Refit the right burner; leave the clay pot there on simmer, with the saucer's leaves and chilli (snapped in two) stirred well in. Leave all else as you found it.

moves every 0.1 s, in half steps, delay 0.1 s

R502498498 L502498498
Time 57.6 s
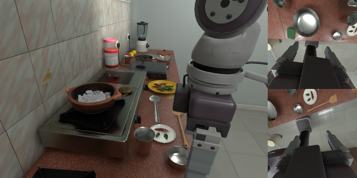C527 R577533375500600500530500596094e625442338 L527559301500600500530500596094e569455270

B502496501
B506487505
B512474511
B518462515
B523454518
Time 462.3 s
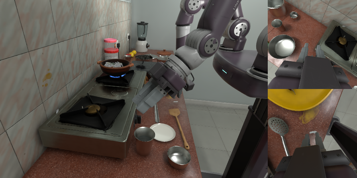C527 R569621465500600500598500519023e569494464 L504561342432571482475500597030e576459361

hold
hold
hold
hold
hold
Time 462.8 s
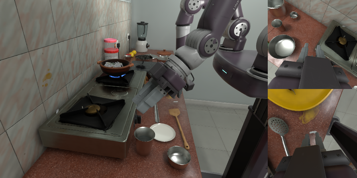C527 R569621465500600500598500519023e569494464 L504561342432571482475500597030e576459361

hold
hold
hold
hold
hold
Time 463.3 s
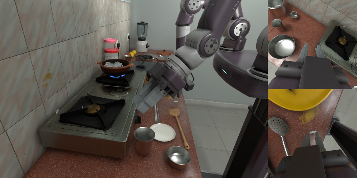C527 R569621465500600500598500519023e569494464 L504561342432571482475500597030e576459361

hold
hold
hold
hold
hold
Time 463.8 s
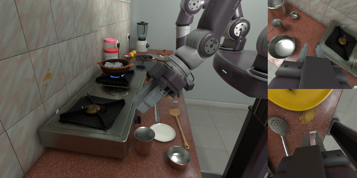C527 R569621465500600500598500519023e569494464 L504561342432571482475500597030e576459361

hold
hold
hold
hold
hold
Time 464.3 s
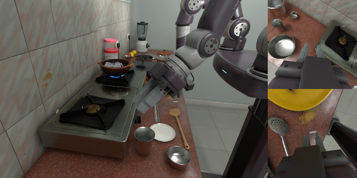C527 R569621465500600500598500519023e569494464 L504561342432571482475500597030e576459361

hold
hold
hold
hold
hold
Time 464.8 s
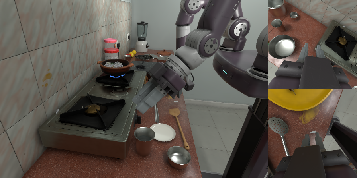C527 R569621465500600500598500519023e569494464 L504561342432571482475500597030e576459361

hold
hold
hold
hold
hold
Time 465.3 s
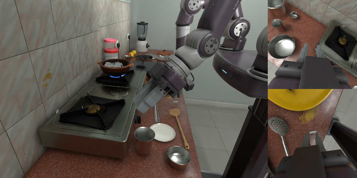C527 R569621465500600500598500519023e569494464 L504561342432571482475500597030e576459361

hold
hold
hold
hold
hold
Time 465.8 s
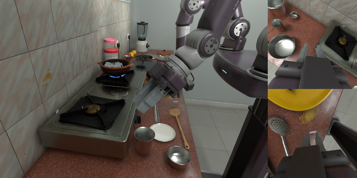C527 R569621465500600500598500519023e569494464 L504561342432571482475500597030e576459361

hold
hold
hold
hold
hold
